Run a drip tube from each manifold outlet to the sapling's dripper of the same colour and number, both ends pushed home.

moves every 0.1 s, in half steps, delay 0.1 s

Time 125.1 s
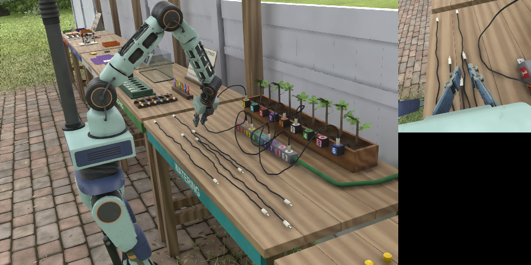C521 R484662705474574562590495544024e469536630

R493526515503504505500
R496512505
R500504500
hold
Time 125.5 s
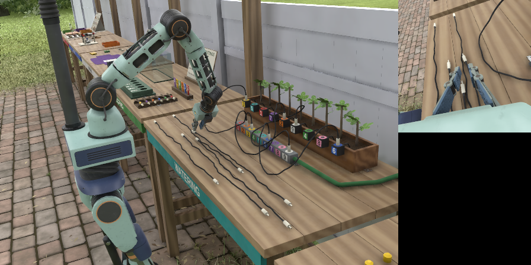C521 R482668709472571565592500539024e475542630

hold
hold
R501510517500490500489
R502524534500482500500
R498536539500482500500
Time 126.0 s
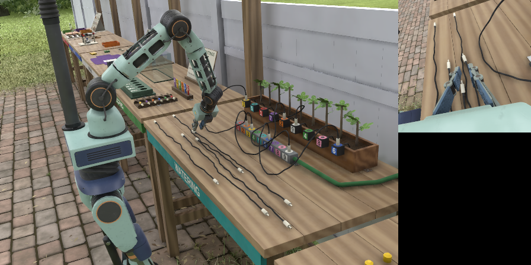C521 R482669710470571564591500542023e475543631

R493536534500486500500
R496530520
R498522508500498500515
R500512500
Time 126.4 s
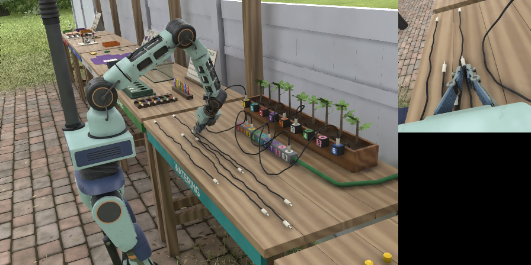C521 R481676717464571561586500551013e478552639

hold
hold
hold
R493506496
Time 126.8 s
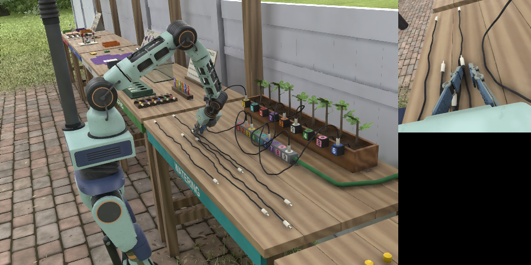C521 R482677717463570561586500552026e478553639

R487506494
R489506494
R494506498498500499493
R496506511
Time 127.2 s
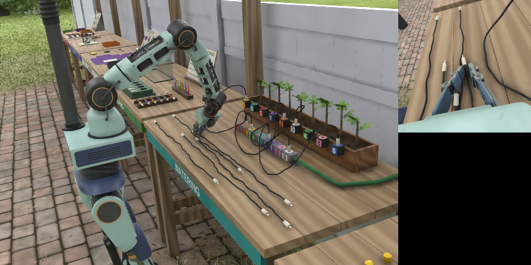C521 R480677717464570561586500551025e478552638

R494506525
R487506534
R481508532
R483508520
